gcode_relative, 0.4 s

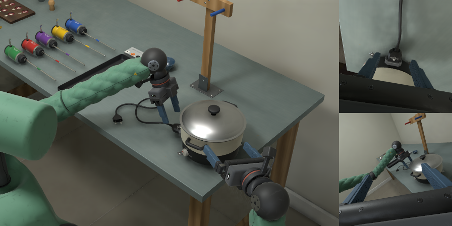R 595 -179 334, 36 93 -7, 90 -37 -21, 110. L 807 239 86, 9 -34 -94, 97 25 0, 66. Camera -269 -816 1290, 56 55 -62, 72 -69 3

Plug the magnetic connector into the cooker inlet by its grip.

T1 G91 G1 X0.1 Y0.2 Z0.0
T2 G91 G1 X-8.9 Y32.8 Z61.7
